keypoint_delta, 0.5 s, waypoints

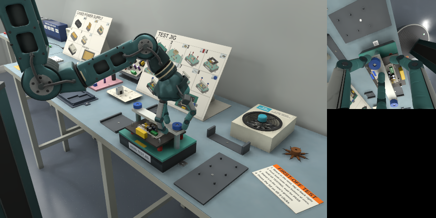R 20 432 728, 1 100 0, -99 1 12, 49, tips 0 -37 154, 27 16 152, -27 16 152. Base. Camera 567, 0 46 89, 100 1 0

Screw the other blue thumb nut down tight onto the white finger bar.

R518500504494501501503500501t500506498i500500500m500499500 B500500500
